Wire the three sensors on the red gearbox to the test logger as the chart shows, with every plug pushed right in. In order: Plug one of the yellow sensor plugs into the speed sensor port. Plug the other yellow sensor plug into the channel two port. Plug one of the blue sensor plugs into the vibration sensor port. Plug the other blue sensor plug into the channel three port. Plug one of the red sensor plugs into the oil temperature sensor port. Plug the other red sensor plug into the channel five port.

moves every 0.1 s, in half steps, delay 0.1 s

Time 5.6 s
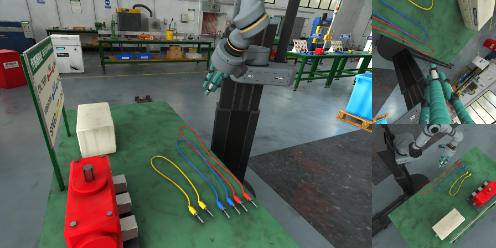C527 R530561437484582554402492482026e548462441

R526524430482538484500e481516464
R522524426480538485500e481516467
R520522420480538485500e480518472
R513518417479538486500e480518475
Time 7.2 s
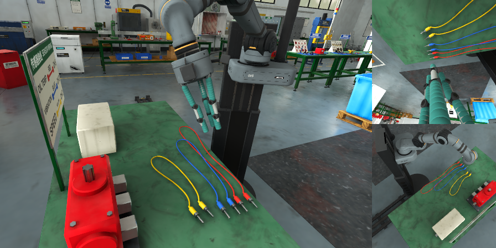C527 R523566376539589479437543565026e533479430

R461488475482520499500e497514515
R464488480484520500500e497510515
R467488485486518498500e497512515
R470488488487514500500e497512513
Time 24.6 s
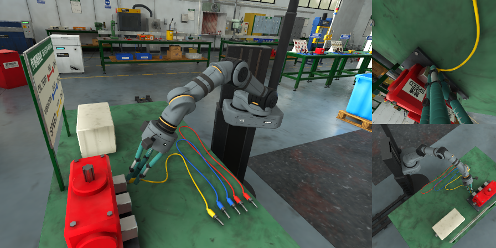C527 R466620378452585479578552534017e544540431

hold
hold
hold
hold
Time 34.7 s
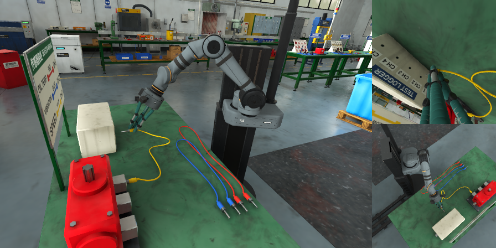C527 R444620462449583478576555533017e530524475

hold
R499500498
hold
hold
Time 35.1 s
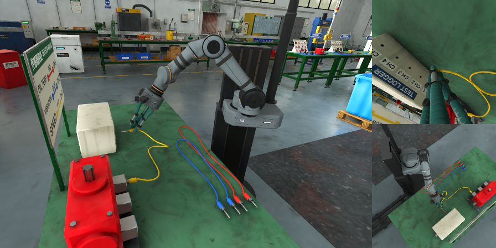C527 R444620462449583478576555533017e530524475

R500500500
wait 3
R499500498
R495500497
R492500496498500501500
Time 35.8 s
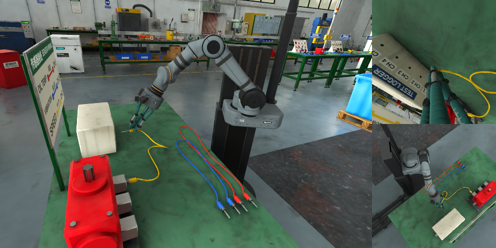C527 R444620461449583478576555533017e530525475

R489500496
R489500496500500503500
R489500496
R491498495
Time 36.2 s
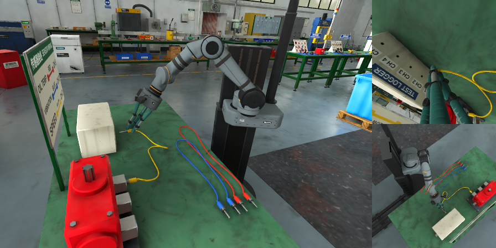C527 R442620460448583477576556533017e528526475

R492498496
R490500498498502501500
R489500496
R491500495
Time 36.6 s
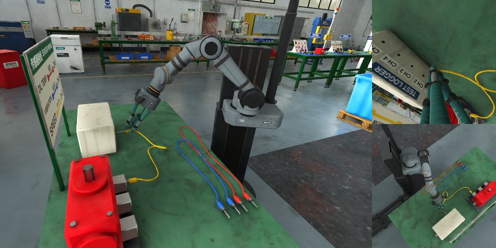C527 R440620460448582477576557532017e527526475

R491500495
R489500496
R489498496
R489498496
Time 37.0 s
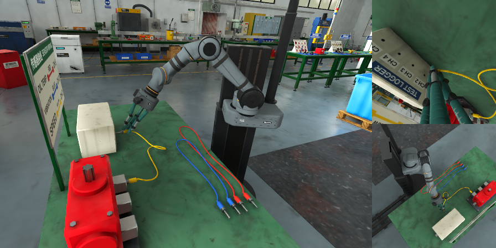C527 R437620459448582478576557532017e525527474

R489500496
R489500496
R489500496502500499500
R491500495
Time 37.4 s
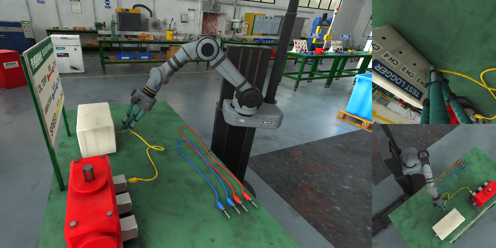C527 R435620458448582478576557532017e523527474

R489500496500500497500
R488500494
R484500493
R484500493
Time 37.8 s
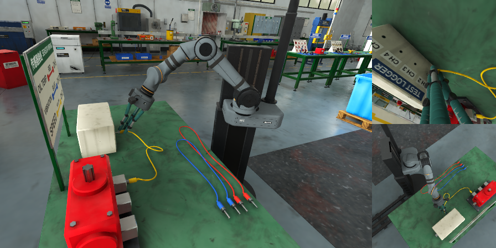C527 R434620457450584478577554533017e520527473

R485500494
R481500492
R477500490
R476500489
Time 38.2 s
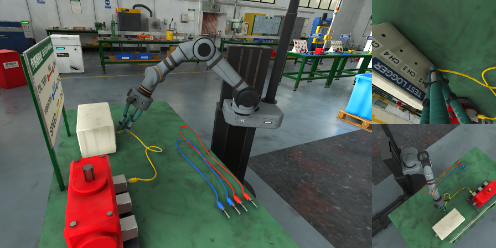C527 R433620456451584478578554533017e519528473

R476500489
R477498490
R480498491
hold
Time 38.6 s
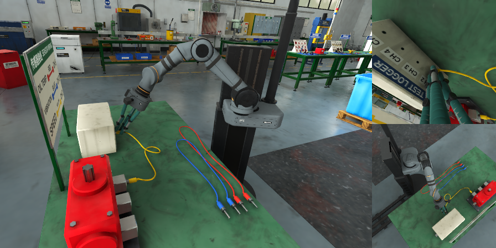C527 R430620455451584478578554533017e517529473

R486498496
R492498496
R496498498
R500498500
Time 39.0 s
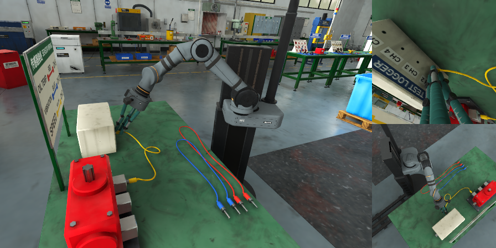C527 R430620455450584478577554533017e518528473

R501498502
hold
hold
R501500502502500499510
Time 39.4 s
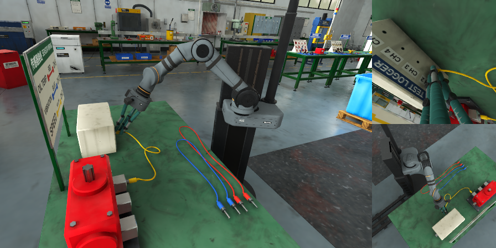C527 R430620455449583478577555533017e519528473

R501500502502500499509
hold
hold
hold
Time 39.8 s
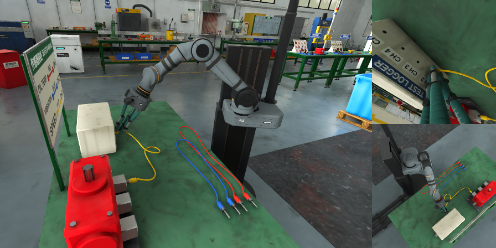C527 R430620455450584478577555533018e518528473

hold
hold
hold
R503496500
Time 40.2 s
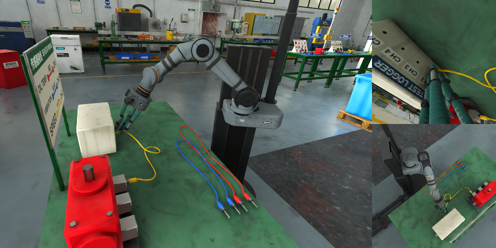C527 R430620456450584478577555533026e518528473

R508484504
R522472502500496500500
R543460496500490500500
R562456481500480500500
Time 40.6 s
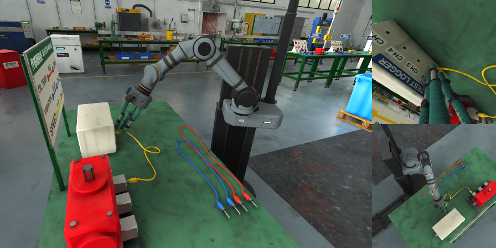C527 R434615456450584477576555535026e524524474

R584464458500466500500
R599476438499456498500
R604490422499452498500
R602500416500450497500
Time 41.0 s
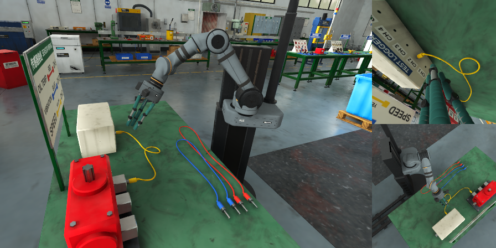C527 R453608446457583465564556553026e537517472

R600504414500450497500
R600504414499450498500
R600504414499450498500
R600504414500450497500
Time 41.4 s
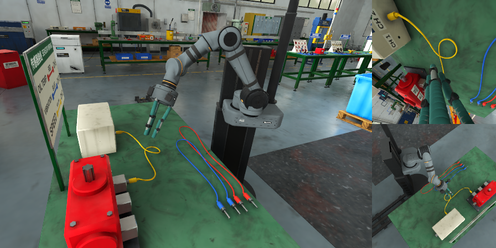C527 R475608428472583451540556572026e546515468

R600502414500450497500
R600502414499450498500e526508471
R599502415499450498500e522506470
R600504417499450498500e512504467
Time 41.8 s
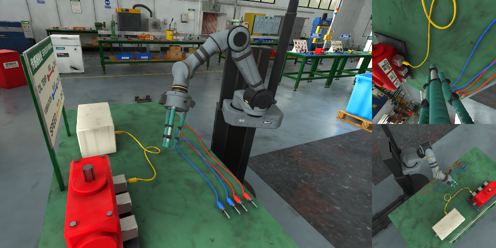C527 R497609409492583444510556582026e551516461

R596504418499452498500e511510463
R596504415499452498500e510510458
R596510415499452498500e506514454
R584520419499458498500
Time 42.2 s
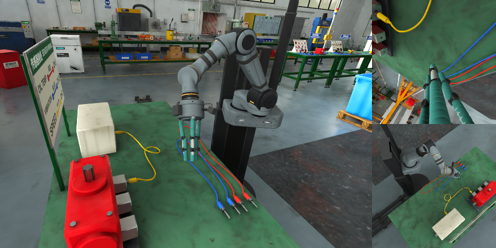C527 R519609391513583445480556580026e554518452

R569530429499470498500
R552534443497484500500
R528532462497494500500
R512526477
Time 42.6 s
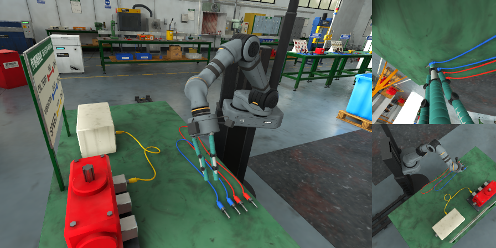C527 R533616377524582449465557574026e554523443

hold
hold
hold
hold
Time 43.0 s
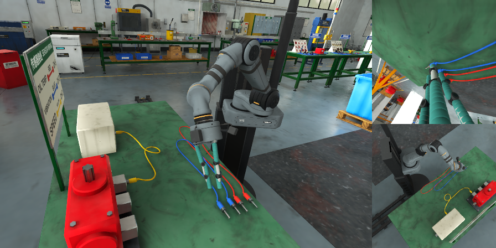C527 R534618375524582448465557574026e554524442

hold
R503510495
R507518489500502500500
R512530480500504500500
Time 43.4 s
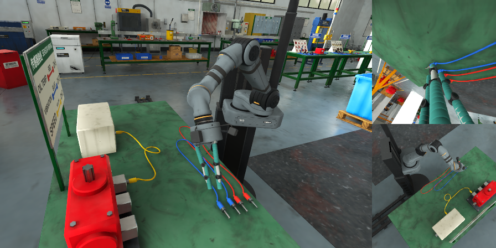C527 R534620374524582448466557574026e554525441

R513538474
R513540474501502502500
R510536477
R509526482
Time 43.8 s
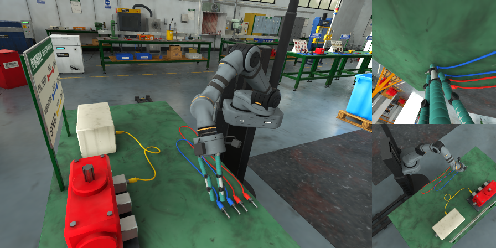C527 R537629368523583448467556576026e554530436

R506516488
hold
R500506497
hold
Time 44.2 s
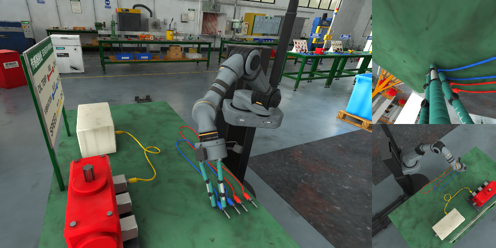C527 R538630367523582448467557576026e554531435

hold
R500506497498500501474
hold
hold
hold
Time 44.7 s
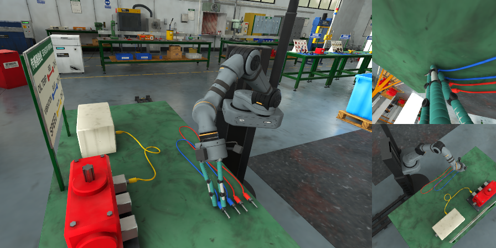C527 R538631367523582448467557575019e554531435

hold
hold
hold
hold
